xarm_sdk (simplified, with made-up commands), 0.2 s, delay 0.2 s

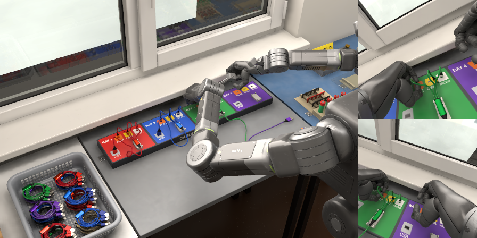R 637 -7 86, 13 40 -91, 99 0 14, 6, tips 17 32 106, 18 62 108, 6 44 74, -10 41 66, -21 39 59. L 650 122 37, 13 -23 -96, -99 -9 -11, 0, tips 18 -38 107, 19 -54 108, 7 -46 62, -10 -44 56, -22 -42 50. Base. Camera -456 890 1160, 64 -39 -67, -52 -86 0
right.set_servo_cartesian([637.4, -6.7, 85.8, 171.3, -23.4, 93.4])
right.set_gripper_position(50)
right.move_thumb(17.5, 32.2, 106.3)
right.move_index(17.8, 62.0, 107.8)
right.move_middle(6.3, 43.7, 74.1)
right.move_ring(-10.0, 40.6, 65.8)
right.move_little(-21.0, 39.4, 59.4)
left.set_servo_cartesian([650.5, 122.0, 36.9, -173.4, -13.9, -86.6])
left.set_gripper_position(0)
left.move_thumb(18.2, -37.7, 106.7)
left.move_index(18.9, -53.9, 107.9)
left.move_middle(6.6, -45.6, 62.4)
left.move_ring(-10.2, -43.7, 55.9)
left.move_little(-22.2, -42.1, 50.3)
base.move(0.0, 0.0, 0.0)

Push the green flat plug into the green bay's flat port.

right.set_servo_cartesian([637.2, -12.2, 81.8, 175.8, -35.4, 97.0])
right.set_gripper_position(46)
right.move_thumb(17.5, 32.4, 106.0)
right.move_index(17.8, 61.7, 107.7)
right.move_middle(6.2, 43.2, 73.8)
right.move_ring(-10.0, 40.6, 65.1)
right.move_little(-20.7, 39.4, 59.4)
left.set_servo_cartesian([650.8, 121.6, 34.4, -173.7, -13.7, -86.4])
left.move_thumb(23.2, -64.7, 84.9)
left.move_index(25.9, -28.7, 85.0)
left.move_middle(6.6, -45.6, 62.5)
left.move_ring(-10.3, -43.8, 56.0)
left.move_little(-21.2, -42.5, 50.0)
